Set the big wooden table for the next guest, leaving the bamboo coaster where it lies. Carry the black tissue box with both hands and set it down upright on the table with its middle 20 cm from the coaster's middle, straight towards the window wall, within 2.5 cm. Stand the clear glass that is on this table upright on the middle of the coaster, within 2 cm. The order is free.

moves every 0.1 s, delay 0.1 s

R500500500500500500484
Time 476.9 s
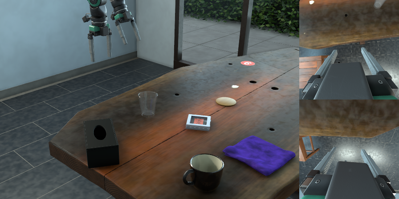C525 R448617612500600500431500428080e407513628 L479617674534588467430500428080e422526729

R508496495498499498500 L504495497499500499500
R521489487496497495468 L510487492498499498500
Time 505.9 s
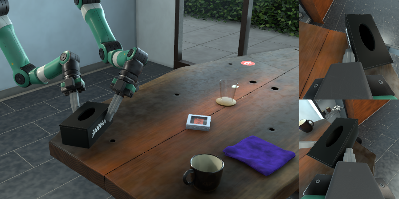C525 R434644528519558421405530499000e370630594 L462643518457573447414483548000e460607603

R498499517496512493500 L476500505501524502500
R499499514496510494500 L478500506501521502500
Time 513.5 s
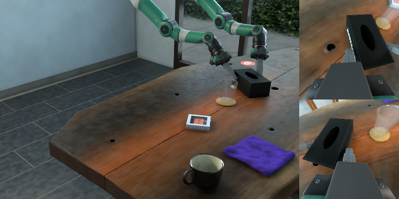C525 R602654643544562435412518457000e525607714 L636654651492573432402482493000e603604740

R473453490495500498500 L529454505
R474453493494500499540 L526453506499500500540
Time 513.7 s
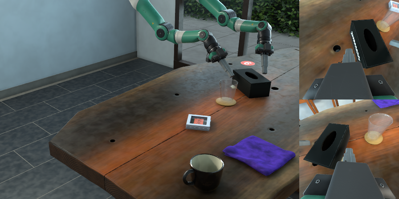C525 R599649641545561434412518456000e520613714 L641650652491572431402482493000e607600739

R477459496494500499540 L521458506499500500540
R480467498496500500540 L516467507499500499540
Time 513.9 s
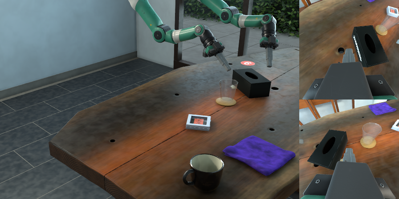C525 R593639640546557432412517455000e516615715 L647639653491572431402481493000e610596739

R488479499497500500540 L509479504500500500540
R494490499499500500540 L504490502500500500540
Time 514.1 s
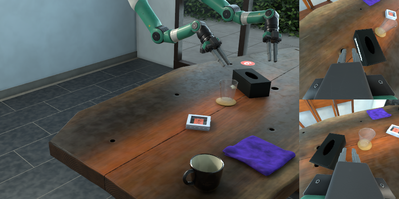C525 R590634639546556431413517455018e514617715 L649634654491571431402481494019e612593740

R498498500499501500540 L501498500500500500540
R500500500500501500534 L500501500500500500532
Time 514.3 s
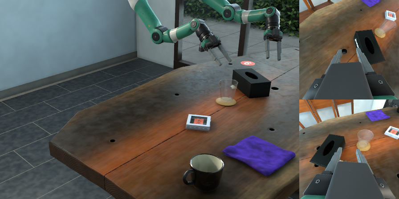C525 R589632639547555431413516454054e514618715 L650632654491571431402481493055e613592740

hold
R500500500 L500500500
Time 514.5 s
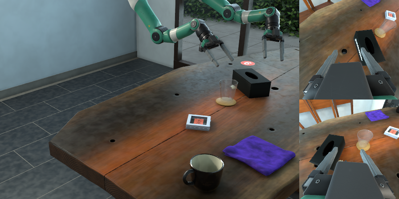C525 R589632639546555430412516455080e514618716 L650632654491571431402482493080e613592740

hold
hold
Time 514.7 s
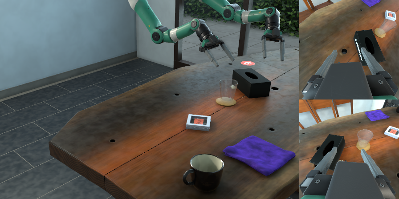C525 R589632639546555430412516455080e514617716 L650632654491572431402482493080e613592740

R500500500
hold
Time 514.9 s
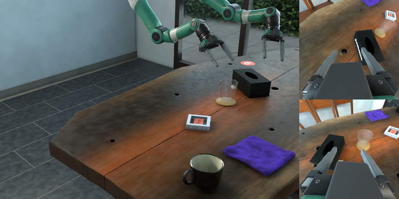C525 R589632639546555430412516455080e514618716 L650632654491572431402482493080e613592740

hold
hold
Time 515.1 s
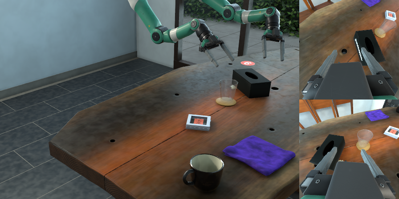C525 R589632639546555430412516455080e514618716 L650632654491572431402482493080e613592740

hold
hold
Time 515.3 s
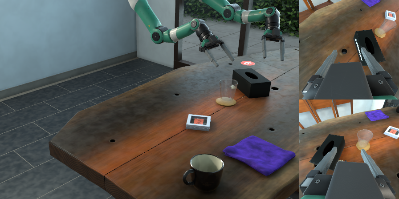C525 R589632639546555430412516455080e514617716 L650632654491572431402482493080e613592740

hold
hold
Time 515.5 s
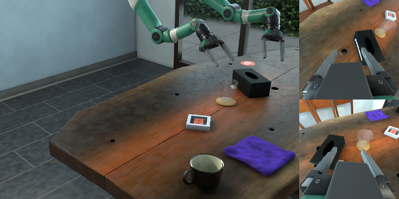C525 R589632639546555430412516455080e514617716 L650632654491572431402482493080e613592740

hold
hold
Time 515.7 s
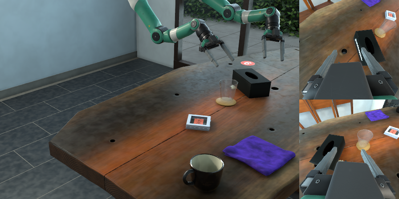C525 R589632639546555430412516455080e514617716 L650632654491572431402482493080e613592740

hold
hold
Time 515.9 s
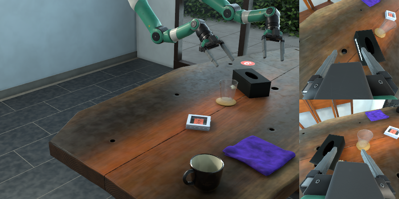C525 R589632639546555430412516455080e514617716 L650632654491572431402482493080e613592740

hold
hold
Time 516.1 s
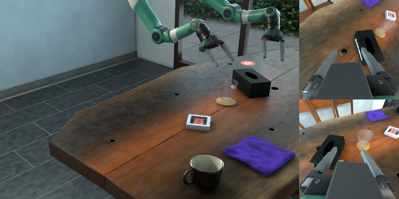C525 R589632639546555430412516455080e514617716 L650632654491572431402482493080e613592740

hold
hold
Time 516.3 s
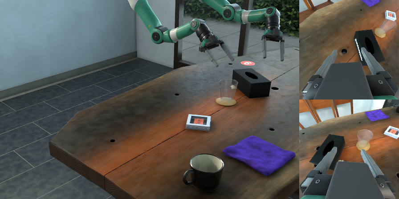C525 R589632639546555430412516455080e514617716 L650632654491572431402482493080e613592740

done
